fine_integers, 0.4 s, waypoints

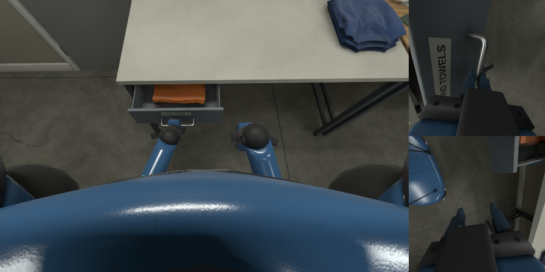R 341 -140 851, 34 0 -94, 94 0 34, 59. L 463 132 700, 60 0 -80, -80 -1 -60, 12. Base. Head 0 69. Camera 85 0 1525, 36 0 -93, 0 -100 0
34098,-14013,85094,20321,20296,3587,5925,46312,13185,70004,-18621,18386,-6298,1184,0,0,0,-17,12014

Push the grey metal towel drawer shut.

34157,-14019,85066,20327,20302,3583,5925,55544,13274,69979,-18547,18397,-6235,0,-9,-18,-2,-17,12009
